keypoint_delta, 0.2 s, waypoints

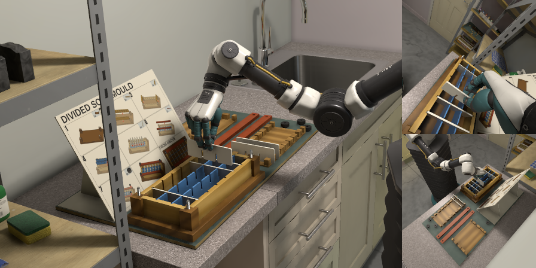R -17 665 1498, -2 100 -4, -54 -4 -84, 0, tips 15 40 124, 23 54 125, 6 53 125, -10 43 56, -22 42 51. Base. Camera 815, -2 39 92, 100 6 0

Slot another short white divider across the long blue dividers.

R480506479497500500498500500t502516494i499493497m499491495r500500500l500500500 B500500500
